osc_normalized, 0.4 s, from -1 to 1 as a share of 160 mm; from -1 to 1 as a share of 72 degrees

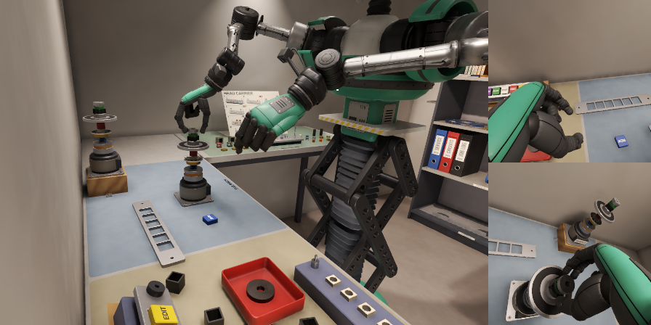R 522 -167 227, -1 -1 -100, 88 -48 -1, 35, tips 15 21 125, 24 72 125, 6 72 125, -10 41 63, -21 39 58. L 503 138 248, 13 -47 -87, -97 -26 0, 19, tips 15 -23 124, 15 -71 126, 6 -43 74, -10 -41 66, -21 -39 59. Base. Camera 798 660 408, -46 -83 -31, -88 47 5

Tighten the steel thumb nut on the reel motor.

[0.001, 0.005, -0.004, 0.005, -0.003, 0.588, 0.26, 0.000, 0.000, 0.000, 0.000, 0.000, 0.000, 0.000, 0.000, 0.000, 0.000, -0.001, 0.016, 0.000, 0.000, 0.000, 0.000, 0.000, 0.000, 0.000, 0.000, 0.000, 0.61, 0.000, 0.000, 0.000, 0.000, 0.000, 0.000, 0.000, 0.000, 0.000, 0.000, 0.000, 0.000, 0.000, 0.000, 0.000, 0.000, 0.000, 0.000]
